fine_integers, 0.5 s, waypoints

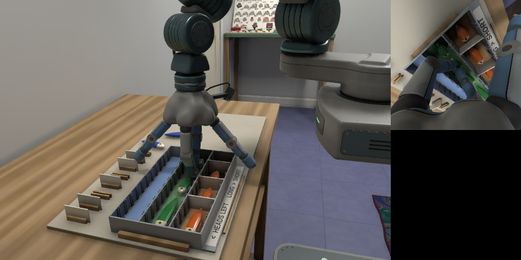R 422 233 40, 0 5 -100, -9 99 5, 3, tips 0 -11 156, 119 0 143, 0 11 156, -117 0 144. Base. Camera 235 796 370, 28 -88 -39, -96 -29 -4
42159,23315,3954,1379,-31359,-846,303,0,-1144,15627,11894,0,14273,0,1060,15624,-11667,0,14433,0,0,0

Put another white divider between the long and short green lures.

43308,23402,6125,1379,-31359,-845,302,0,-1151,15635,11953,0,14271,0,1043,15553,-11542,0,14458,6,1,4
